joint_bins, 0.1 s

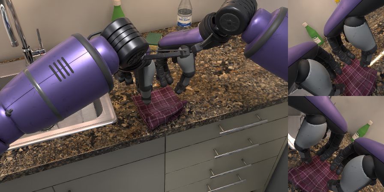R joints 49 15 -44 92 35 -78 23, 832 -26 85, -3 10 -99, 89 46 2, 30, tips 26 54 218, 41 110 219, 11 110 219, -17 71 115, -37 68 105. L joints 61 26 -67 101 34 -79 62, 813 73 84, 1 -9 -100, -99 10 -2, 30, tips 26 -54 217, 41 -110 220, 11 -110 219, -17 -70 116, -37 -68 104. Torso joints 587. Camera 113 202 713, 73 -13 -67, -21 -98 -4

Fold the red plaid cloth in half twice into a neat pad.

131 125 128 116 131 128 125 46 128 128 128 128 128 128 128 128 128 128 128 128 128 128 128 129 126 128 118 135 132 123 46 128 128 128 128 128 128 128 128 128 128 128 128 128 128 128 129
